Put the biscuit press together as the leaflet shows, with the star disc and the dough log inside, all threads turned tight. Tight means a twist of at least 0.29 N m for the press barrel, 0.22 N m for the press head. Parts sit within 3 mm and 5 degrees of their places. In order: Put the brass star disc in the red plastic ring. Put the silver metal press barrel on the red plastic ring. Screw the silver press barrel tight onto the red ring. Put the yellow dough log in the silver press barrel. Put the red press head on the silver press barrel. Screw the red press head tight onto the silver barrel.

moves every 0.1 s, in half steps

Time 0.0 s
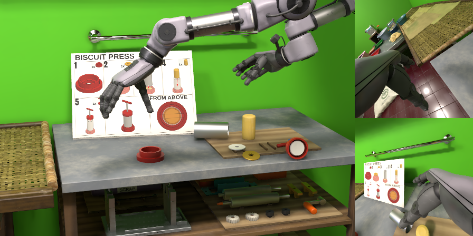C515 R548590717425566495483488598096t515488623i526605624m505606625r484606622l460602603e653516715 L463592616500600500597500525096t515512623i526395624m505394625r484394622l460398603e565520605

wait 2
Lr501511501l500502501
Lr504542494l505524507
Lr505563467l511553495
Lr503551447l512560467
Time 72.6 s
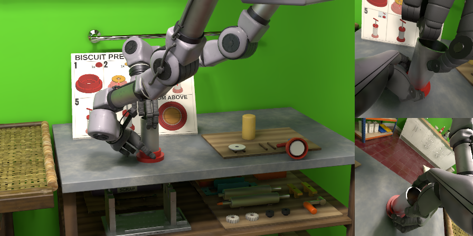C515 R474614669500600500519500402049t514513625i523578626m505577626r489540566l473538559e539556668 L473638670570568521531497405061t515492624i524420625m505413625r488457555l472460551e494557595

R500502500500588500500t503524496i499490498m500489496r500500497l500500498 Li499522496m499523496
R503502499500608500500t504533492i499485497m500484495 Li499522496m499523495
R503502499500616500500r500500497l500500498 Li499522496m499523495
R503502499500614500500t505533491i499482496m500482494r500500497l500500498 Li499521496m499523495
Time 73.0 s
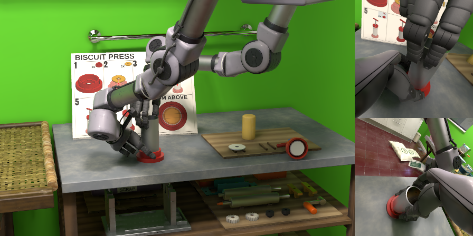C515 R474614669501600500446501416046t513516624i523577625m505576626r489540562l473538557e555565663 L473638670570568521531497405061t515492624i524420625m505413625r488457555l472460551e494557595

R504502498500614500500l500500498 Li500522496m499523496
R504502498500616500500r500500497l500500498 Li500521496m499523495
R504502498501608503500 Li500521496m499523495
R504500498501568503500m500482495r500501497l500501498 Li500522496m499523495
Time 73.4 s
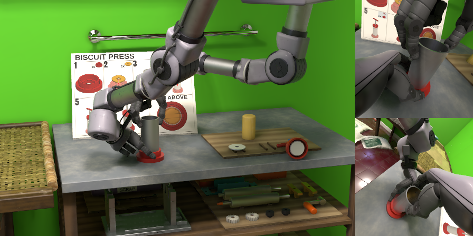C515 R475614669500600500403500477046t514516624i523577625m505576625r489540559l473538555e570570649 L473638669570568521530497405061t515492624i524420625m505413625r488457555l472460551e494557595

Li500521496m499523495
Li500521496m499523495
Rr500501498l500501498 Li500521496m499522495
R501500498t504525495i499486498m500486496r500501499 Li500521497m499522496
Rt501508499i500495500m500495499l500499500 Li500521497m499522496
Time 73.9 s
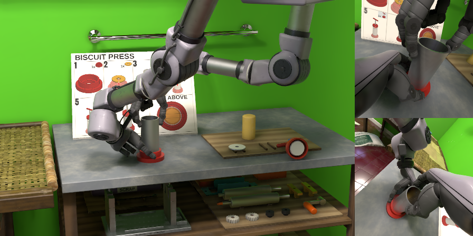C515 R475614669500600500402500482046t514516624i523577626m505577626r488542556l472540552e572570646 L473638669570568520530497405061t515492624i524420626m505413625r488457555l472460551e494557595

R501502498500492500500t500499500i500501500m500501500r500499501l500499501 Li500521497m499522496
R501502498501460498500 Li500521496m499522496
R501502498501426498500i500501500m500501500 Li500521496m499522496
R500500500500408500500t500499500 Li500522496m499523496
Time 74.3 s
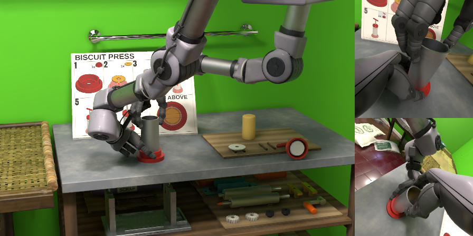C515 R475614669500600501414500449051t514514625i523579626m505579626r488541557l473539553e568570652 L473638669570568521531497405061t515493624i524420626m505413625r488457555l472460551e494557595

R502498501498404499500t500498500i500503500m500502500 Li500521496m499522496
R500498500498404499500t500493500i501506500m500506500r500500503l500500502 Li500521496m499522496
R499498502498404499500t501495500m500506499r500499505l500499504 Li500521496m499522496
R500500500498404499500t501498500i500502500m500503500r500499506l500499505 Li500521496m499522496
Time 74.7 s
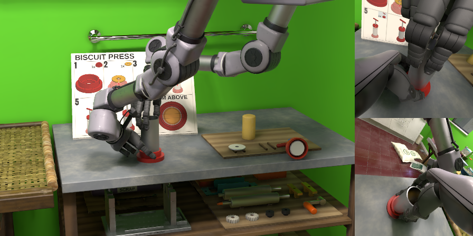C515 R475614669500600500466500406061t514508625i524585626m505584625r489540561l473538556e554565663 L473638669570568521531497405061t515493624i524420626m505413625r488457555l472460551e494557595

R500498500500410500500i500499500r500500505l500499504 Li500521496m499522496
R498498499498442499500t500502500m500499500r500500504 Li500521496m499522496
R500498500498476499500 Li500521496m499522496
Rl500500501 Li500521496m499522496
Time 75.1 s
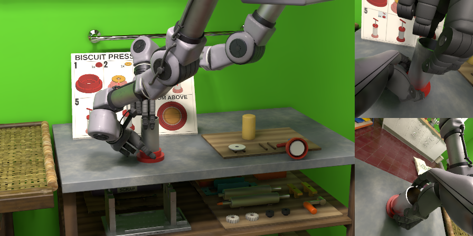C515 R475614669500600499500499400059t515510625i524584626m505584625r489540566l473537559e544559667 L473638669570568521531497405061t515493624i524420626m505413625r488457555l472460551e494557595

Li500521496m499522496
Rt500501500i500499500m500498500 Li500521496m499522496
Rt500505500i500496500m500495500 Li500521496m499522496
R501502498501504498500t500508500i499492500m500491500 Li500521496m499522496
Rt500510500i499490500m500490500 Li500521496m499522496
